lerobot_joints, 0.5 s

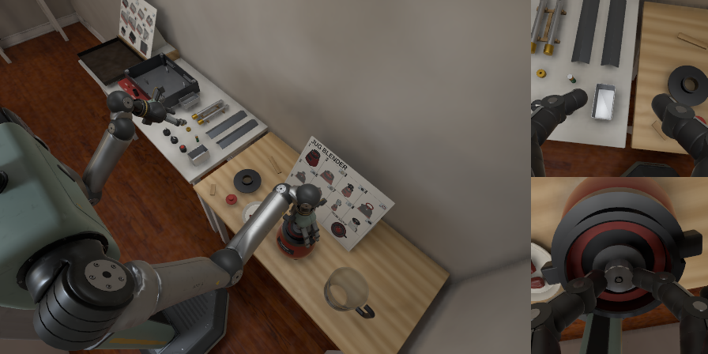R joints 32 7 -16 66 67 -106 43, 600 -283 170, 0 0 -100, -17 -99 0, 17, tips 0 -19 144, 23 78 145, 0 16 146, -23 78 145. L joints -2 7 1 138 38 -95 58, 508 309 375, 67 4 -74, 4 -100 -1, 53, tips 0 37 145, 23 -100 131, 0 -34 146, -23 -98 133. Torso joints 927. Base. Camera 234 -478 1131, 37 39 -84, 72 -69 0
{"right_j1.pos": 32.0, "right_j2.pos": 7.2, "right_j3.pos": -16.1, "right_j4.pos": 66.5, "right_j5.pos": 67.1, "right_j6.pos": -105.7, "right_j7.pos": 43.4, "right_grip.pos": 13, "right_thumb_x.pos": 0.0, "right_thumb_y.pos": -18.6, "right_thumb_z.pos": 144.4, "right_index_x.pos": 23.0, "right_index_y.pos": 77.6, "right_index_z.pos": 145.5, "right_middle_x.pos": 0.0, "right_middle_y.pos": 16.0, "right_middle_z.pos": 145.9, "right_ring_x.pos": -23.0, "right_ring_y.pos": 78.0, "right_ring_z.pos": 145.1, "left_j1.pos": -1.7, "left_j2.pos": 6.8, "left_j3.pos": 0.7, "left_j4.pos": 138.4, "left_j5.pos": 38.0, "left_j6.pos": -95.3, "left_j7.pos": 58.0, "left_grip.pos": 42, "left_thumb_x.pos": 0.0, "left_thumb_y.pos": 36.6, "left_thumb_z.pos": 144.8, "left_index_x.pos": 23.0, "left_index_y.pos": -100.0, "left_index_z.pos": 131.5, "left_middle_x.pos": 0.0, "left_middle_y.pos": -34.4, "left_middle_z.pos": 146.4, "left_ring_x.pos": -23.0, "left_ring_y.pos": -97.7, "left_ring_z.pos": 133.5, "t1.pos": 926.7, "forward.pos": 0.0, "left.pos": 0.0, "turn_left.pos": 0.0}

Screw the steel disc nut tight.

{"right_j1.pos": 31.9, "right_j2.pos": 7.5, "right_j3.pos": -16.9, "right_j4.pos": 66.6, "right_j5.pos": 68.1, "right_j6.pos": -106.1, "right_j7.pos": 104.8, "right_grip.pos": 2, "right_thumb_x.pos": 0.0, "right_thumb_y.pos": 0.4, "right_thumb_z.pos": 136.4, "right_index_x.pos": 23.0, "right_index_y.pos": 77.5, "right_index_z.pos": 145.5, "right_middle_x.pos": 0.0, "right_middle_y.pos": -11.0, "right_middle_z.pos": 133.0, "right_ring_x.pos": -23.0, "right_ring_y.pos": 77.7, "right_ring_z.pos": 145.3, "left_j1.pos": -1.9, "left_j2.pos": 6.8, "left_j3.pos": 0.7, "left_j4.pos": 138.4, "left_j5.pos": 38.0, "left_j6.pos": -95.2, "left_j7.pos": 58.0, "left_grip.pos": 43, "left_thumb_x.pos": 0.0, "left_thumb_y.pos": 36.7, "left_thumb_z.pos": 144.8, "left_index_x.pos": 23.0, "left_index_y.pos": -102.7, "left_index_z.pos": 128.8, "left_middle_x.pos": 0.0, "left_middle_y.pos": -34.2, "left_middle_z.pos": 146.5, "left_ring_x.pos": -23.0, "left_ring_y.pos": -102.3, "left_ring_z.pos": 128.8, "t1.pos": 927.3, "forward.pos": 0.2, "left.pos": -0.3, "turn_left.pos": 0.0}
